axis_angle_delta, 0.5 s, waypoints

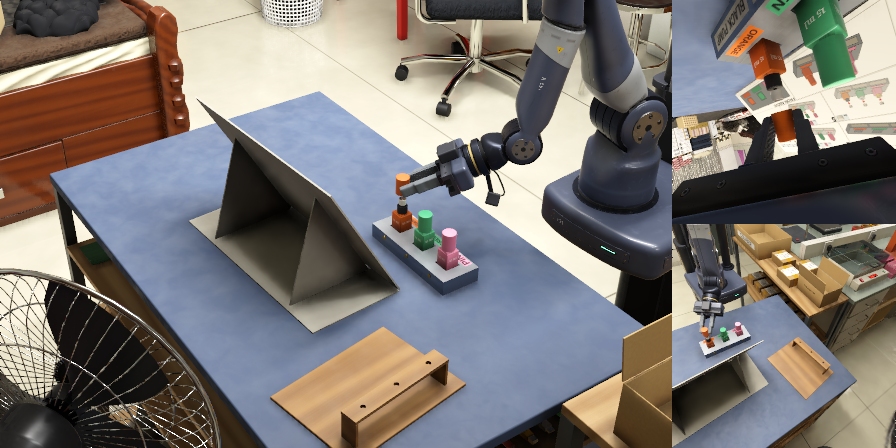R 437 -187 125, 70 -57 -43, 63 78 0, 25. Base. Camera 1508 997 1150, -50 -65 -57, -79 61 -1

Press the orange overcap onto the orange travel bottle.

position: -0.1 0.0 -2.1; rotation: 0.80 -0.59 -0.01 0.2; gripper: 0.0
base: 0.0 0.0 0.0
